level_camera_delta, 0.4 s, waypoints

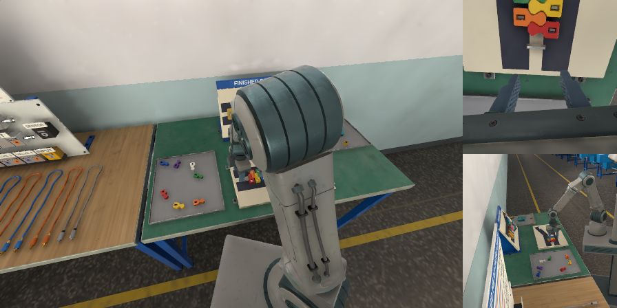R 31 587 407, 0 100 0, 34 0 -94, 53. Base. Head 12 49. Camera 669, 0 75 66, 100 0 0

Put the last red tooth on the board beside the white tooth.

R336501470499482500500 B500500500
